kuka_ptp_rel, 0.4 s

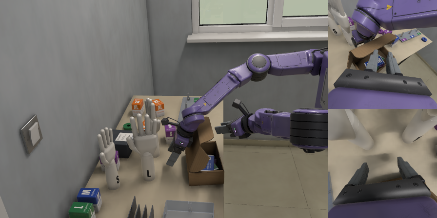R joints 93 -3 53 47 82 54 37, 699 -8 71, 45 3 -89, 7 -100 0, 82. L joints 115 38 53 130 3 48 89, 497 2 218, 69 -54 -48, -61 -79 1, 26. Torso joints 769. Base. Camera 507 1106 896, 16 -87 -47, -99 -15 -6

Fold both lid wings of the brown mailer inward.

R: PTP_REL {A1 12.66, A2 6.67, A3 0.52, A4 16.46, A5 -3.22, A6 0.68, A7 6.78}
R: GRIP(65.3)
L: PTP_REL {A1 7.98, A2 1.26, A3 -5.28, A4 3.29, A5 12.60, A6 8.01, A7 -5.11}
L: GRIP(52.4)
